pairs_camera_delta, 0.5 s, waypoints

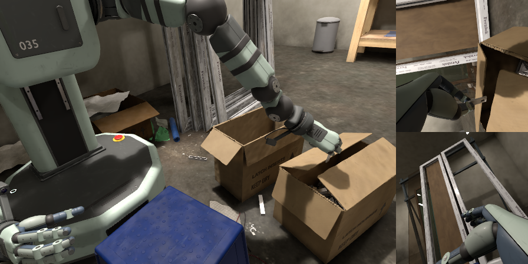R -202 144 377, 93 -24 28, 29 3 -96, 81, tips 13 -10 103, 18 89 104, 3 90 105, -11 90 102. L 369 56 653, 66 39 65, -51 -41 76, 0, tips 14 -32 105, 14 -43 105, 5 -37 56, -8 -35 50. Camera 730, -7 -86 -51

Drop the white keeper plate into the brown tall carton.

R: position x=+0 y=+0 z=+0 rotation rx=+0.0 ry=+0.0 rz=+0.0 | L: position x=+3 y=+20 z=+12 rotation rx=-0.2 ry=+0.7 rz=-0.2 grip=+1 thumb thumb_x=+0 thumb_y=-2 thumb_z=-1 index index_x=+0 index_y=+0 index_z=-1 middle middle_x=+0 middle_y=+0 middle_z=+0 ring ring_x=+0 ring_y=+0 ring_z=+1
